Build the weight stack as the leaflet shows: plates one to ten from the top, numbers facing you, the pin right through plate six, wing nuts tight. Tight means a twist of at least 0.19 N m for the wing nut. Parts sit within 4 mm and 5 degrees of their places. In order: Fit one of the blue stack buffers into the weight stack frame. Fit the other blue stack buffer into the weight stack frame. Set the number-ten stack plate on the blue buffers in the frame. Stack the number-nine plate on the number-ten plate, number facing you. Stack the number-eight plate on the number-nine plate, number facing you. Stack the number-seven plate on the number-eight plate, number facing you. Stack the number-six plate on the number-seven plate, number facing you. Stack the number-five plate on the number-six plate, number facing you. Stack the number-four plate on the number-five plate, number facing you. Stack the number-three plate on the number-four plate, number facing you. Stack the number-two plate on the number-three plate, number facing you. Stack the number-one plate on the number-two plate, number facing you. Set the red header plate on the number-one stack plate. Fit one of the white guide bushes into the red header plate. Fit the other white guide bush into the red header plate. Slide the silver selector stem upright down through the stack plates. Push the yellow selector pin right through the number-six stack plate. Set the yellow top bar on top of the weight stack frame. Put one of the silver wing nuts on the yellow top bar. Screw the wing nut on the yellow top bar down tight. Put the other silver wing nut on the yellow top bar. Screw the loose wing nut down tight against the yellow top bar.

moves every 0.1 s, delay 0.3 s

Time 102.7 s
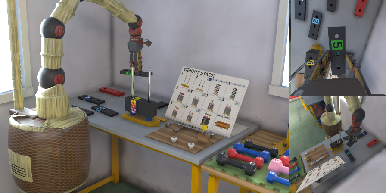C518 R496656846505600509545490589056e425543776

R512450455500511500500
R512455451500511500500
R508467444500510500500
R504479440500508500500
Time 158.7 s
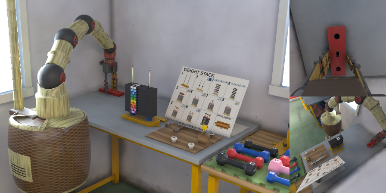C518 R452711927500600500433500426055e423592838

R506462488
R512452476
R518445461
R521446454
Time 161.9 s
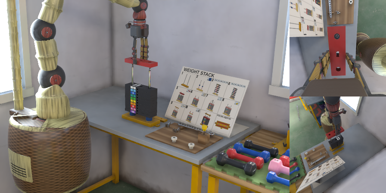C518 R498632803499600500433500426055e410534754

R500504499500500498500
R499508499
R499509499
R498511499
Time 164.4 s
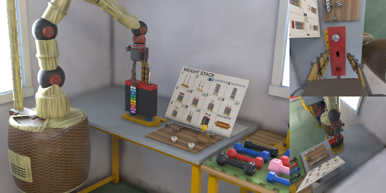C518 R499662803501600500433501426067e420539759

hold
hold
R498499500
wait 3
R499487499
R497476497
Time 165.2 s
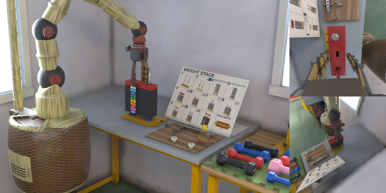C518 R498663803501600500433501426067e419539759

R489474487
R479481476
R471490464
R472496457500501500500
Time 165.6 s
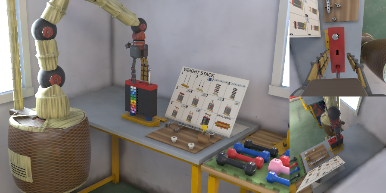C518 R498657802501600500433501426067e417538758

R488502450499505500500
R509504448499509501500
R528510447499511501500
R539515447499512501500
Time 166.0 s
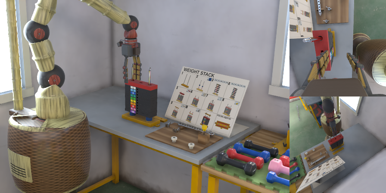C518 R487654787501600501432502426067e404535750

R544521449499512500500
R545526452499512500500
R544531456498511499500
R544533458498511499500
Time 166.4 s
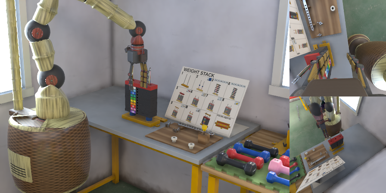C518 R498659767500600501422501438067e408536748

R543536460499510499500
R542539460499510499500
R541541461499510499500
R540541463499510499500
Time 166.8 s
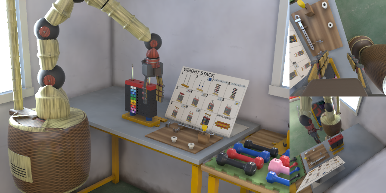C518 R516671749499600501413500451067e428541747

R537540467499509498500
R531537472499508498500
R519532482
R508525492499502499500
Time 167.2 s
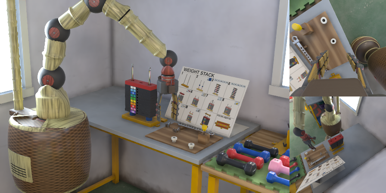C518 R533688734499600501407499463067e450552741

R501515498
hold
hold
hold
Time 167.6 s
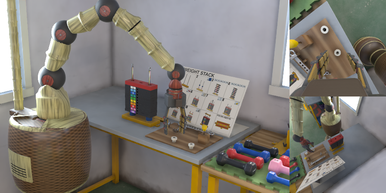C518 R540701727499600500405499469067e462561737

R499504499500500499474
R499509499
R499511499
R500509499
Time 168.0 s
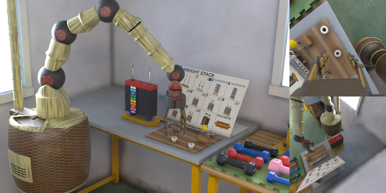C518 R540701727500600500405500469067e462562737

hold
hold
hold
R498498500
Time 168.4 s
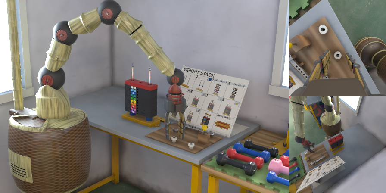C518 R540706727500600500405500469050e464564737

hold
hold
hold
R499498500500500500460
R499498500500500500460
